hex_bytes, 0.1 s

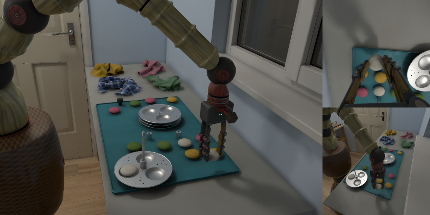R 182 530 783, 1 100 1, -92 1 -40, 46. Base. Camera 617, 1 43 90, 100 -3 0

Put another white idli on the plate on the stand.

7CE9017EC7F87F2776A6E800800800
